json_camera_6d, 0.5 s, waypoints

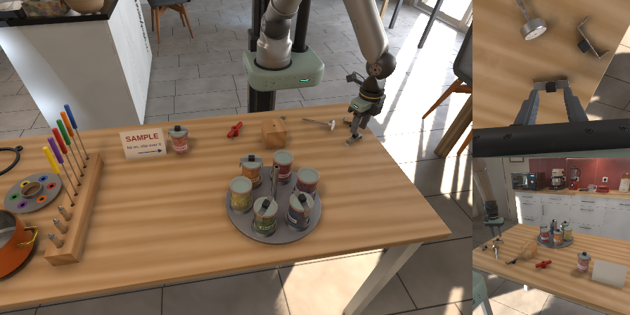R 414 -102 954, 2 71 70, 84 -39 37, 37. Base. Camera 667, -2 -71 -70
{"arm": {"position": [0.414, -0.102, 0.954], "rotation": [-0.536, -0.584, 0.609, 0.844, -0.389, 0.370], "gripper": 0.037}, "base": [0.000, 0.000, 0.000]}

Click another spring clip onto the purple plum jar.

{"arm": {"position": [0.413, -0.081, 0.975], "rotation": [-0.544, -0.581, 0.606, 0.839, -0.394, 0.376], "gripper": 0.037}, "base": [0.000, 0.000, 0.000]}
